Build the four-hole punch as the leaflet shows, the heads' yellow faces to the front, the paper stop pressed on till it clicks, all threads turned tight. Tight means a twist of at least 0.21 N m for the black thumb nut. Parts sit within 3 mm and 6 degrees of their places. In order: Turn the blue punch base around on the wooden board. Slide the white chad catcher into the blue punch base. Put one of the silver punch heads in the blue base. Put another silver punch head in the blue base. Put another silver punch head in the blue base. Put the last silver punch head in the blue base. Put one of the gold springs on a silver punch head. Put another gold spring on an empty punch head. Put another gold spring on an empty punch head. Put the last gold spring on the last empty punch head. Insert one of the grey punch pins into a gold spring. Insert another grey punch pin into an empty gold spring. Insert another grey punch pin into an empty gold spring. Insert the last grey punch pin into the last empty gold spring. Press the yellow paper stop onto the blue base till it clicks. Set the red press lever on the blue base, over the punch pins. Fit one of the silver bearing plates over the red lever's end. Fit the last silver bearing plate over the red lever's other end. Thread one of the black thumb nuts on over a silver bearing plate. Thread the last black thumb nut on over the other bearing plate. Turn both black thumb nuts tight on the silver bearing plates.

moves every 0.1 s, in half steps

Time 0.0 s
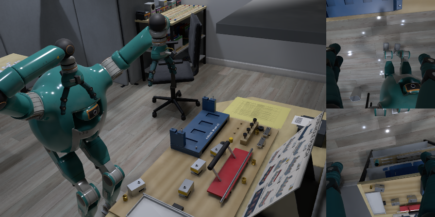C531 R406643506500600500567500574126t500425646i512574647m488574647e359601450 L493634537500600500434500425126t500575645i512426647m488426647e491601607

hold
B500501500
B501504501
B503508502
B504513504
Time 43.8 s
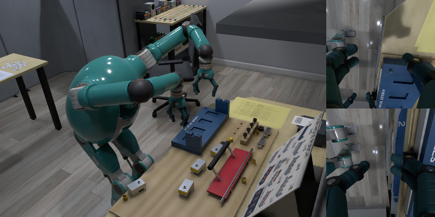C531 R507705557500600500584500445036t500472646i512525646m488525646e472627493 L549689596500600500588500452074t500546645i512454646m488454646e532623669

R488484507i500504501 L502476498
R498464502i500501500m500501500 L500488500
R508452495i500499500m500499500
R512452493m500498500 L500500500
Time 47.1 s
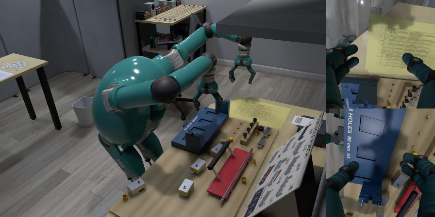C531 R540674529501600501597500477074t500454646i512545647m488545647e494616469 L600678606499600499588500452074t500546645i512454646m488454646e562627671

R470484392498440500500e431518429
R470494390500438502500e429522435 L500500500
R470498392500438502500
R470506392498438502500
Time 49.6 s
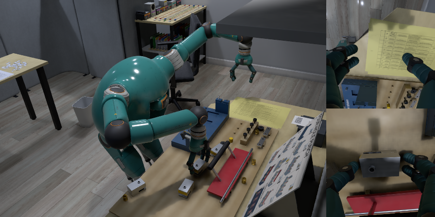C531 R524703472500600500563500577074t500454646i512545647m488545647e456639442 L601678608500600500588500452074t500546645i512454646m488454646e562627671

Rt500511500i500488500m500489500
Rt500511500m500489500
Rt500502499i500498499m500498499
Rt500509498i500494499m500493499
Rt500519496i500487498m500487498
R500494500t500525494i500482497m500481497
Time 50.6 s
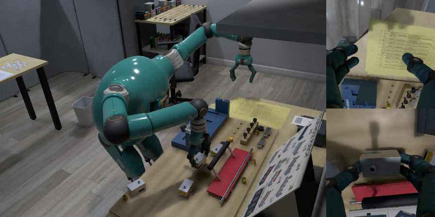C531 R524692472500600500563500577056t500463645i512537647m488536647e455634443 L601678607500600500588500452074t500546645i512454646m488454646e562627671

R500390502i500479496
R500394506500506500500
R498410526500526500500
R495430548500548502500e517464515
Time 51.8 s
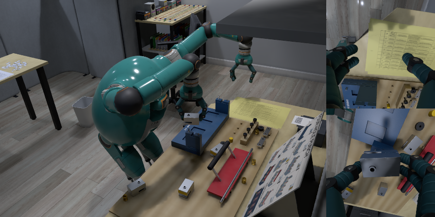C531 R520665505500600499597500476056t500463645i512536647m488536647e467614453 L601678607500600500588500452074t500546645i512454646m488454646e562627671

R494540557502558500500e529492518
R495562540500542500500e529506510
R497582520500522500500e524524498
R498594506e521538490
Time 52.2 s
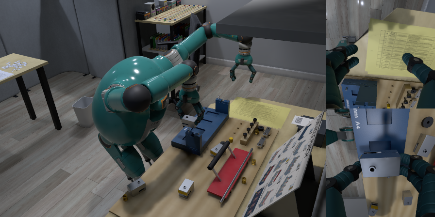C531 R519678514500600499584500446056t500463645i512536647m488536647e474615455 L601678608500600500588500452074t500546645i512454646m488454646e562627671

R500586500e517536491
R500566500
R500536500
R500510500
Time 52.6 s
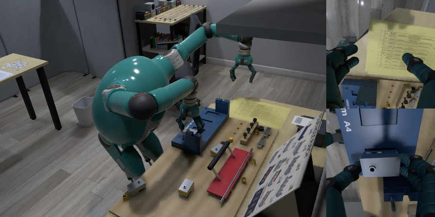C531 R519692514499600500584501446056t500463645i512536647m488536647e477622454 L601678607500600500588500452074t500546645i512454646m488454646e562627671

hold
hold
hold
R498502500500502500500
R498506500500504500500
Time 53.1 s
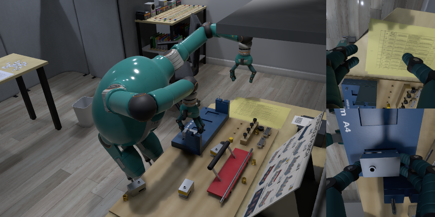C531 R519693514500600500584500445056t500463645i512536647m488536647e477622454 L601678607500600500588500452074t500546645i512454646m488454646e562627671

R498510500
R500510500
R500510500
R500508500
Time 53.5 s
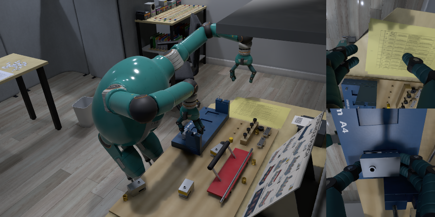C531 R519696514499600500583500445056t500463645i512536647m488536647e477623453 L601678607500600500588500452074t500546645i512454646m488454646e562627671

R500508500
R500508500t500524494i500480496m500480496
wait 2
R500504500t500519496i500485497m500485497
Rt500506499i500495499m500495499
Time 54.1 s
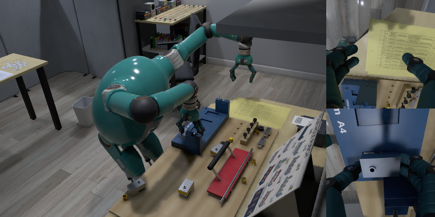C531 R519697514500600500583500445057t500463645i512537646m488537647e478624453 L601678608500600500588500452074t500546645i512454646m488454646e562627671

Rt500499500i500501500m500501500
Rt500498500i500502500m500502500
Rt500497500i500503500m500503500
R498498500t500496500i500504500m500504500
R498472500t500492500i500508500m500507500
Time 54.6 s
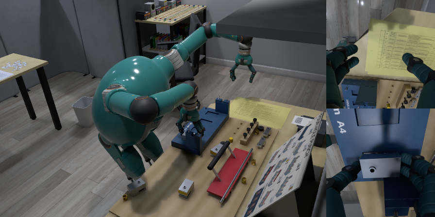C531 R519697514499600500583500445063t500460645i512540646m488540647e478624453 L601678608500600500588500452074t500546645i512454646m488454646e562627671

R500440500i500506500
R502414500t500496500
R500406498e475454508
R497420482500488500500
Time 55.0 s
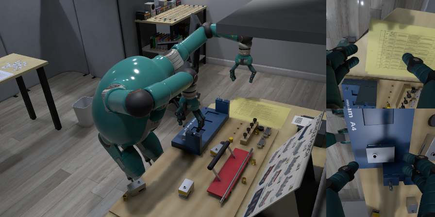C531 R519681513500600500583500445075t500453645i512545646m488545647e474617454 L601678608500600500588500452074t500546645i512454646m488454646e562627671

R495444460500474500500
R491468430500454500500
R487486407500438502500
R486496395500430502500
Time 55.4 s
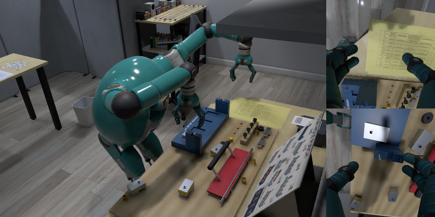C531 R517673500500600500596500473075t500453645i512545646m488545647e462618449 L601678608500600500588500452074t500546645i512454646m488454646e562627671

R486500393500428500500
R484500393500428500500e432520481
R484500393498428500500
R486500395498426500500
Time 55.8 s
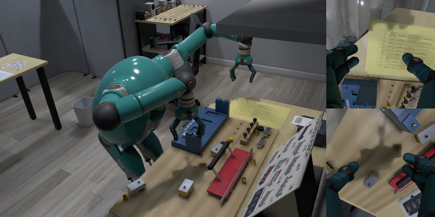C531 R514673477500600500597500525075t500453645i512545646m488545647e447623444 L601678608500600500588500452074t500546645i512454646m488454646e562627671

R486502395500426502500
R486502395500428502500
R486504397500428500500
R487516407498436500500
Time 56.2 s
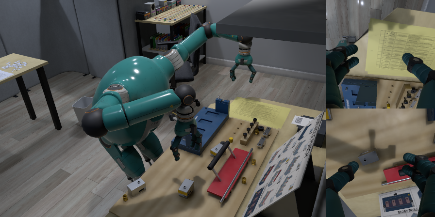C531 R511673455500600501571499571075t500453645i512545646m488545647e439628443 L601678608500600500588500452074t500546645i512454646m488454646e562627671

R489534425498448500500
R493558456498468500500e484514497
R497574482500486500500e490514497
R500574498500496500500e496516496
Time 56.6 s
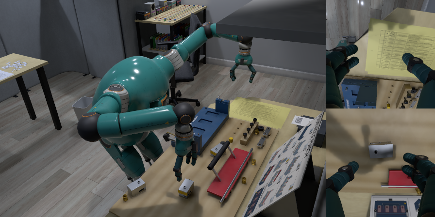C531 R509684444499600501551500586075t500453645i512545646m488545647e435631442 L601678608500600500588500452074t500546645i512454646m488454646e562627671

R502562500e500510498
R500538502e500508498
hold
hold
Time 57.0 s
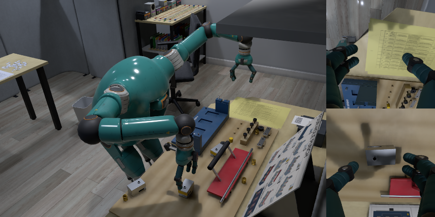C531 R510693444500600500550500586075t500453645i512545646m488545647e435633442 L601678607500600500588500452074t500546645i512454646m488454646e562626671

hold
R502524500
R504546500
R502552500
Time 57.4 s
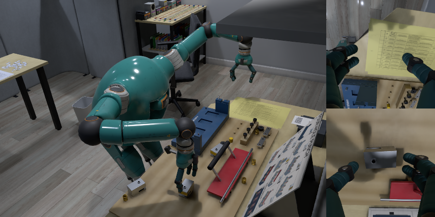C531 R510698444500600500550500586075t500453645i512545646m488545647e436634441 L601678608500600500588500452074t500546645i512454646m488454646e562627671

R500542500
R500524500
R500508500
hold
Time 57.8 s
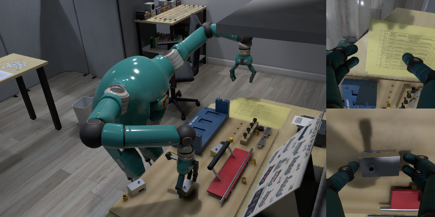C531 R510703444500600500550500586075t500453645i512545646m488545647e436636441 L601678608500600500588500452074t500546645i512454646m488454646e562627671

hold
Rt500504500i500496500m500496500
Rt500512500i500488500m500488500
Rt500512500
Rt500506500i500495500m500495500
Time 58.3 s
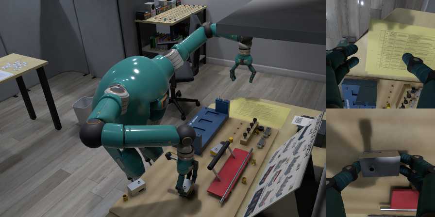C531 R510703444500600500550500586059t500461646i512537647m488537647e436636441 L601678607500600500588500452074t500546645i512454646m488454646e562627671

Rt500513498i500491499m500491499
Rt500522495i500485497m500485497
R500494500t500524494i500482497m500483497
R500470502t500526493i500479496m500480496
R502438504500502498500
R505412512500506498500
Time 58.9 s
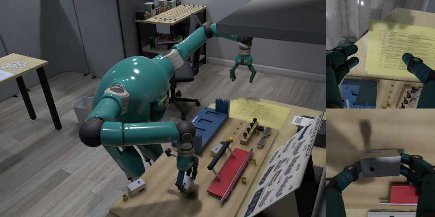C531 R510697444500600500551500586056t500463645i512536646m488536647e436634441 L601678607500600500588500452074t500546645i512454646m488454646e562627671

R506398524500512500500m500480496
R509400539500520502500e519470507
R514408551500528500500e523466508
R517422567500536500500
